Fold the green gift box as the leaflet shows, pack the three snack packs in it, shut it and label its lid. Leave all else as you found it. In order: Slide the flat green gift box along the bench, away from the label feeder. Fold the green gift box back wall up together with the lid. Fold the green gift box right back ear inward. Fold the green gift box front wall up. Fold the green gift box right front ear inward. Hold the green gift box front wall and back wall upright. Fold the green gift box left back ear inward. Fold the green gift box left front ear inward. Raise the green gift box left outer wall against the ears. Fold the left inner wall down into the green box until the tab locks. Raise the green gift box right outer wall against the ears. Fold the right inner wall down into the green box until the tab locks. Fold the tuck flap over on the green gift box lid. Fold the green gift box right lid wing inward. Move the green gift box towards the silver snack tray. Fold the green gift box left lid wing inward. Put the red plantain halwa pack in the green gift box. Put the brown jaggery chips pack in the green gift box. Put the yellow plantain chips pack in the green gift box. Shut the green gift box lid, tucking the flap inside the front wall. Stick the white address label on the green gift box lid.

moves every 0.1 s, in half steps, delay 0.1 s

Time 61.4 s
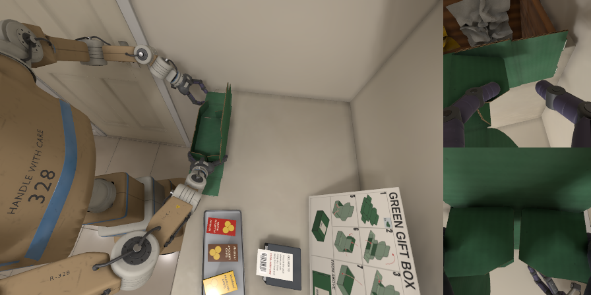C565 R476696332510567574401500513126t500420642i500578643e448615240 L471687403562578501521482596039t500529646i500473646e370627410

L527494441
L510496434
Ri500483506 L492500427i500490501
L478502432498500501500i500482503
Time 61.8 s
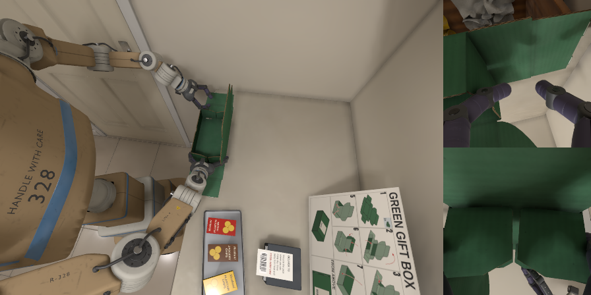C565 R476696331510567573401500514126t500419642i500577644e448615239 L476686393562578501521482596027t500529646i500485644e376630405

L473500455i500484502
L480498475i500490501
L492498496i500494501
L512498523i500497501
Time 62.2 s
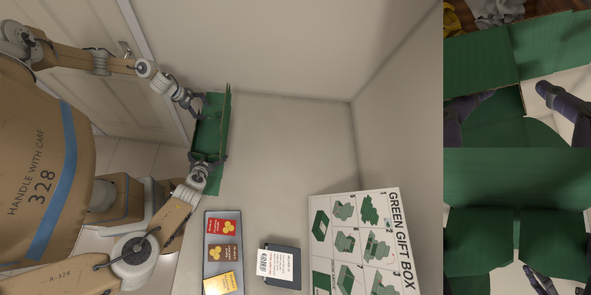C565 R476696332509567574401500512126t500420642i500578644e448615240 L472687385562579501521483596045t500529646i500467647e374633403

L525498546i500500501
L520496559i500503500
L504496561i500504499
L485496555i500505499
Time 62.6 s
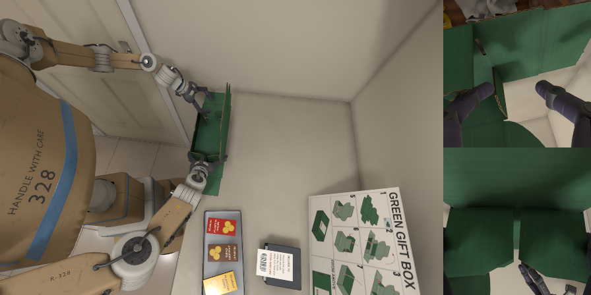C565 R476696332509567574401500512126t500420642i500578644e448615240 L476687395562579501521483596045t500529646i500467648e377630405

L468498548499498496500t500502500i500501499
L448508544498496487500i500501500e430494513
L440516540495492476500t500503500i500499500
L451518525488488477500
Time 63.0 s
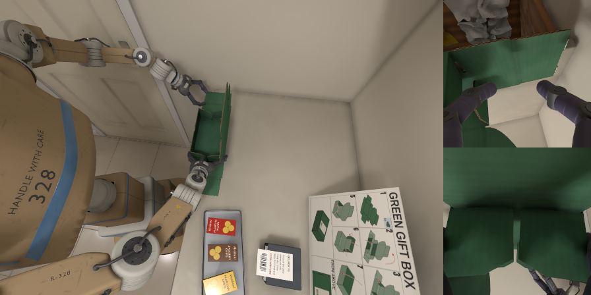C565 R476696332509567574401500512126t500420642i500578644e448615240 L469689405566575501518483597044t500530646i500469647e368627409

L469518512480484482500t500502500i500499500
L482518503473482490500i500499500
L486518500470480492500t500501500i500498500
L487518499470480492500
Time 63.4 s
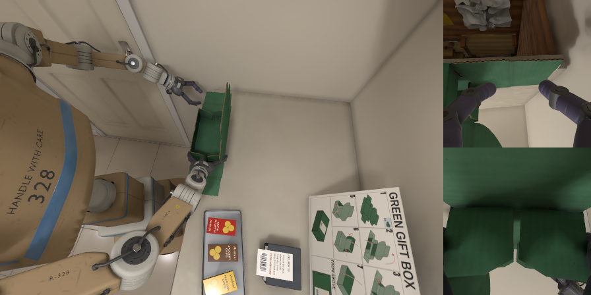C565 R476696332509567574401500512126t500420642i500578644e448615240 L463693408574567498505497600047t500533646i500468647e357629407

L488518496470480492500t500501500
L489514495470480492500
L489516495468480493500t500502500i500499500
L492514496468480493500
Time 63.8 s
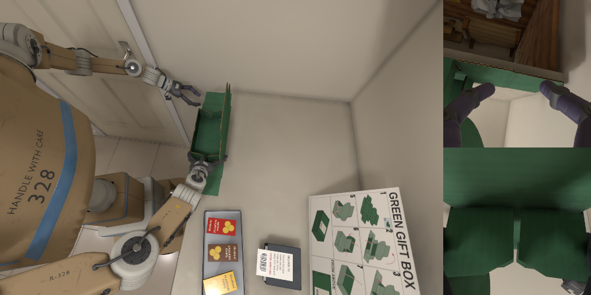C565 R476696332509567574401500513126t500420642i500578644e448615240 L461697408578562495490520597050t500533646i500467647e355632403

L492514496469482495500i500498500
L493512493471482494500
L493510490470480492500t500501500
L493510490470480492500i500499500
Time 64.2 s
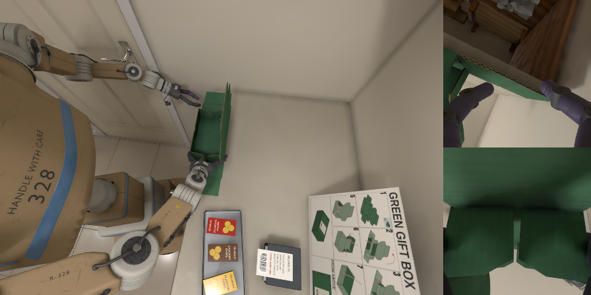C565 R476696332509567574401500513126t500420642i500578644e448615240 L460700407582557492479542588052t500535646i500466647e354635399

L495508489470482492500t500502500i500499500
L495508486468480493500
L495506486471482494500i500499500
L496500491483488497500
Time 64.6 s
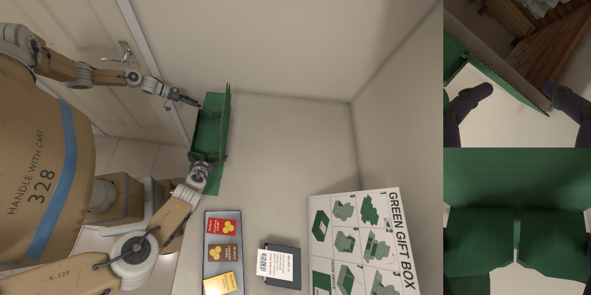C565 R476696332509567574401500512126t500420642i500578644e448615240 L459702405586551492471561574055t500536646i500465647e353638393

L498498494494496499500
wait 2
L499496498
hold
L499494498
hold
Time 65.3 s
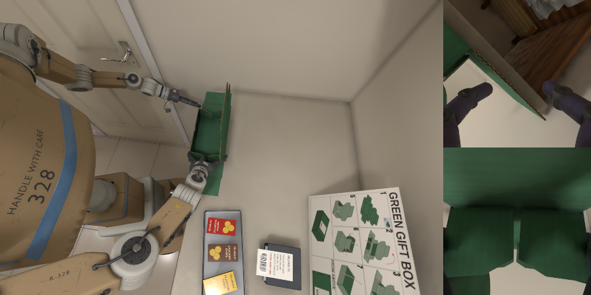C565 R476696332509567574401500512126t500420642i500578644e448615240 L459703404587549492468566568055t500537646i500464647e353639391

hold
hold
Ri500484505 L499496498461478503500
L499496498421456507500
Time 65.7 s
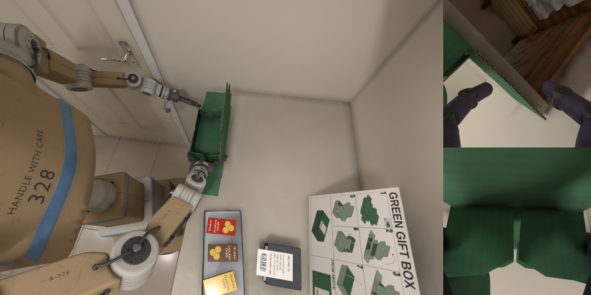C565 R476696332509567574401500512126t500420642i500578644e448615240 L459703404587549492467568565055t500537646i500464647e353639391

L498496497405446508500
Rt500511505i500485506 L498498497403444508500
L498498497404446507500
Ri500486506 L499496498404446507500
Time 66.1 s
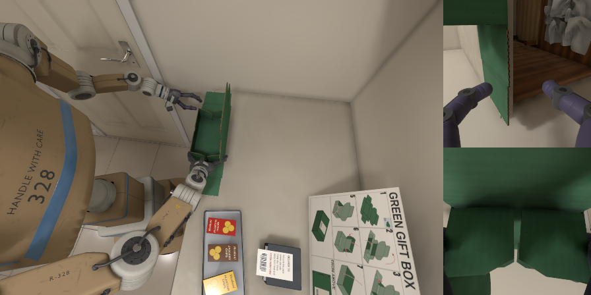C565 R476696332510567574401500513126t500420642i500578643e448615240 L459703404587549493451587502055t500537646i500464647e354643385

Ri500485505 L499496498403446508500
L499498498405448508500
L499496498403446508500
L499496498405446508500
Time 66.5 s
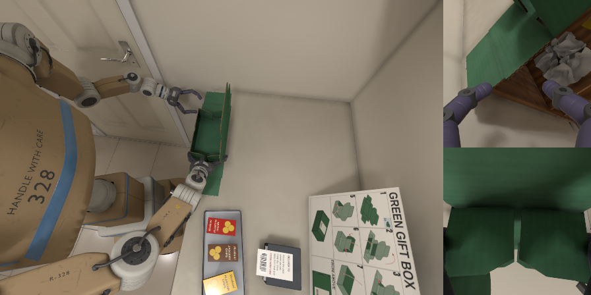C565 R476696332510567574401500513126t500420643i500579643e448615240 L459703404587549492464552423055t500537646i500464647e358646378

L499496498404444510500
L499496498405446508500
L499496498405446508500
L503498498411450507500t500499500i500502500
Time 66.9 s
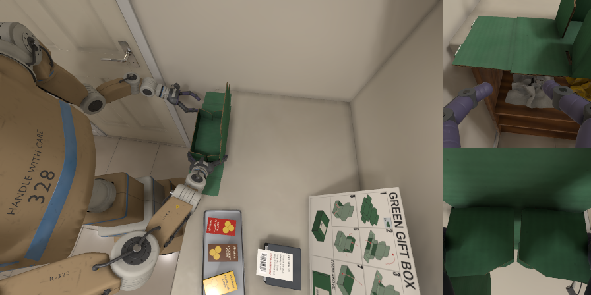C565 R476696332510567574401500513126t500420643i500578643e448615240 L459703404587549493501484401055t500537646i500464647e363648373

L527498496447470501500i500500501
L551498493483492497500i500501500
L556498492505506494500t500496500i500506499
L547496494516510491500t500497500i500503499
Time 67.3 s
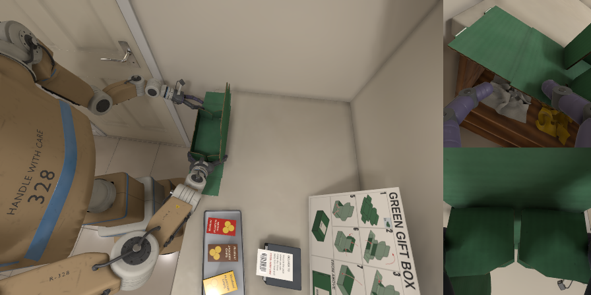C565 R476696332510567574401500513126t500420643i500578643e448615240 L466703403588547492516454413054t500536646i500465647e371648371

L524492495524514493500t500496500i500506499
L502490496531518495500t500495499i500507499
L492484499535520497500t500497500i500505500
L493480497536520502500t500501500i500499500
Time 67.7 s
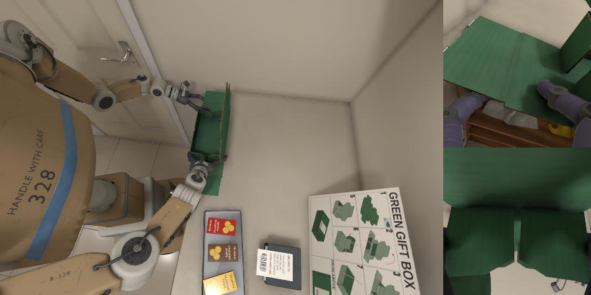C565 R476696332510567574401500513126t500420643i500578643e448615240 L471702403589545490504470405041t500530645i500472646e374647374

L497476495534520503500t500503501i500495501
L497476492534520503500t500503501i500494501
L497476492536520499500t500503501i500495501e492502499
L499476491535520497500t500502500
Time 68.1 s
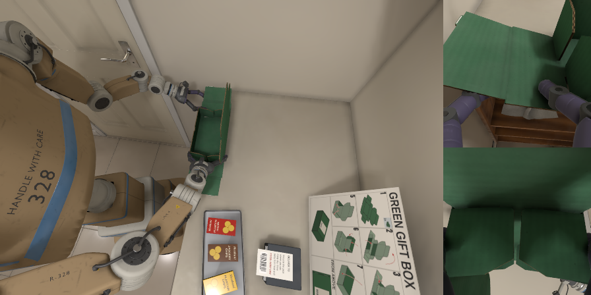C565 R476696332510567574401500513126t500420643i500578643e448615240 L470699402587548489492492401047t500532646i500469646e370647375

L499478488534520496500i500498500
L499480488534522496500
L501480487534522493500
L502482489531522492500t500497499i500505499
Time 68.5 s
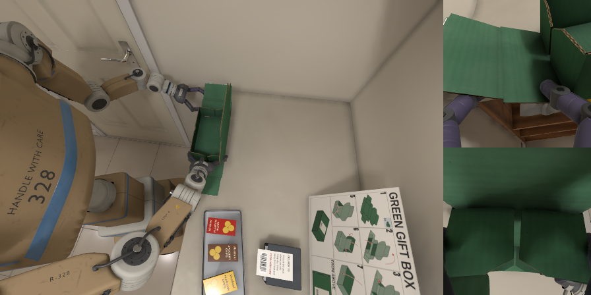C565 R476696332510567574401500514126t500420643i500578643e448615240 L470694401587549488476520405053t500534646i500465647e368647375

L499482488533522494500t500492499i500512498
L499480488532522497500t500488497i500518496
L500480486532524500500t500491498i500513497
Rt500510504i500485506 L500482486531526502500t500497499i500506499
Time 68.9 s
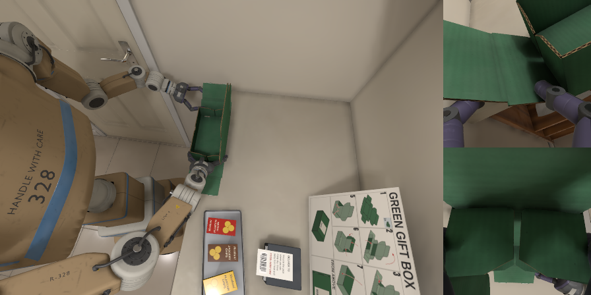C565 R476696332510567574401500514126t500420643i500578643e448615240 L470691398586549486463542417033t500526644i500476645e365647377

L497480490530526508500t500502501i500499501
R499496498t500508503i500489504 L496480491528524512500t500506501i500493502
Rt500503501i500496501 L491480491526524516500t500509501i500488502
Rt500499500i500500499 L487482492526524519500t500507501
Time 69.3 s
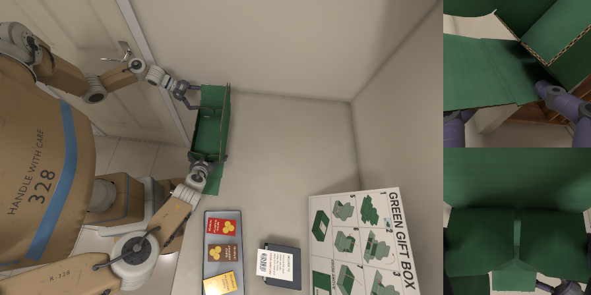C565 R476696333510567574401500513126t500420642i500579643e448615240 L470688396580557482446554436038t500529645i500474646e365645383

Rt500497499i500502499 L487482492528524515500t500506501i500490501
R498496497i500502499 L490484493526526509500i500493501
L490486493524528503500t500501500
Rt500501500 L490488493526530499500t500499500i500500499
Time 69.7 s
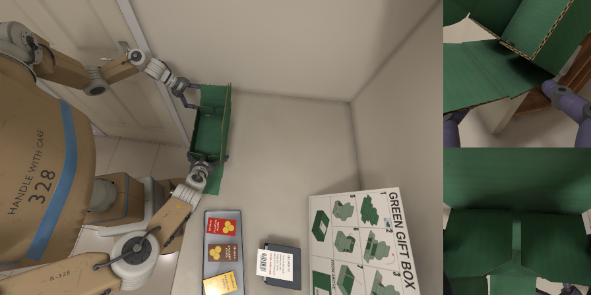C565 R476696332510567574401500513126t500416640i500582641e448615240 L467685395571568480431559458057t500536646i500463647e366642390

L492488496527530496500t500495499i500508498
Rt500502501i500498501 L495490496525528497500t500491499i500515498
Rt500502501i500497501 L498492497516518498500t500489498i500518497
Rt500504502i500498501 L498494497506508501500t500504501i500497501
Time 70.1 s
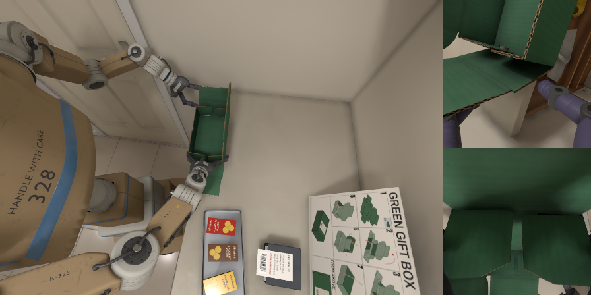C565 R476696332509567574401500512126t500416640i500583640e448615240 L466684395568570478427566484042t500529645i500471646e366639395

Rt500507503i500491504 Li500490502
Rt500511505i500485507 Lt500507501i500487502
Ri500485506 Li500491501
hold
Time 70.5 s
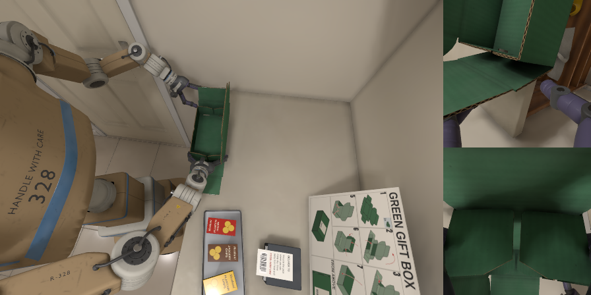C565 R476696332509567574401500513126t500420642i500580642e448615240 L466684395567571478426566485052t500534646i500466647e367638396

Rt500506503i500493503 Li500497500
Rt500503501i500499501 L499496498507506500500t500498500i500503499
Rt500501501i500501500 L500492500519516499500t500494499i500510498
Ri500501500 L500490500526524499500t500491498i500515497
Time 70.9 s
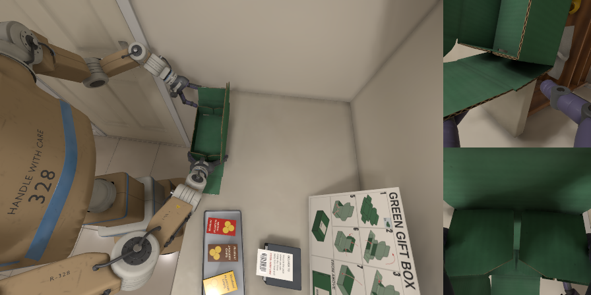C565 R476696332510567574401500513126t500420642i500580642e448615240 L466683395567571478426566490053t500534646i500463647e367638396

Rt500500501i500501499 L500490500527528500500t500489498i500517497
Rt500500499i500501500 L500490500527530500500t500503501i500498501
Rt500500499 L500488500529528499500i500492503
Rt500500499 L500488500529528499500t500506502
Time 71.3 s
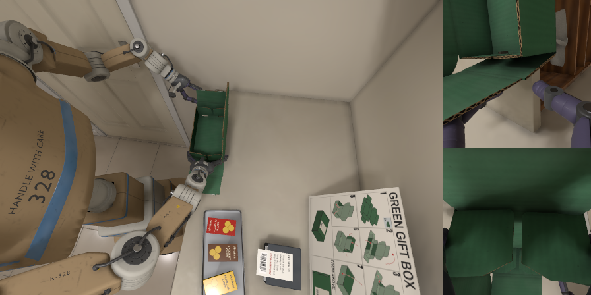C565 R476696332509567574401500512126t500418642i500584641e448615240 L466682396563575480427566518037t500528645i500474645e369635400

Ri500499500 L503488500528528497500t500501500i500494501
L504488499528528497500t500497499i500504499
Rt500500501 L507488500529528496500t500493498i500512497
Rt500502502i500495503 L510488497528526497500t500491498i500515496
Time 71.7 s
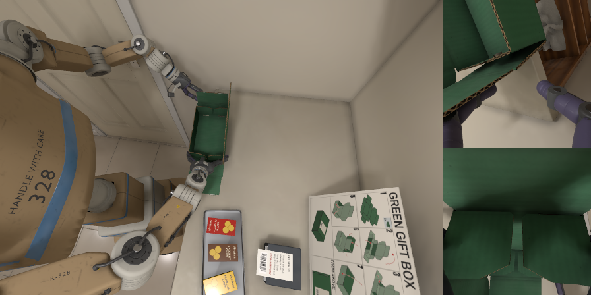C565 R476696332509567574401500512126t500417641i500584640e448615240 L467680396560578483434560546042t500529645i500471647e371632404

Rt500506503i500489505 L510486497528528497500t500490498i500515496
Rt500509504i500486506 L510486497529528496500t500502502i500495502
Rt500506502i500492503 L510488497530528498500t500505502i500489504
Rt500503501i500498501 L509488496528528497500t500506502i500486504e521494502
